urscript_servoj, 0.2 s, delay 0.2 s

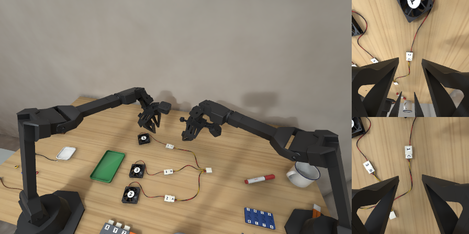R joints 51 35 61 9 67 152, 404 -4 112, 7 31 -95, 97 -23 0, 40. L joints 35 26 75 17 74 -73, 438 138 116, -8 -28 -96, 97 -24 -1, 40. Camera -77 6 674, 73 5 -68, 7 -100 0
servoj([0.8873, 0.6156, 1.0680, 0.1500, 1.1674, 2.6555]) # right
rq_move(102) # right
servoj([0.6068, 0.4612, 1.3103, 0.2947, 1.2833, -1.2756]) # left
rq_move(102) # left

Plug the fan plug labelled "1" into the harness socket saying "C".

halt
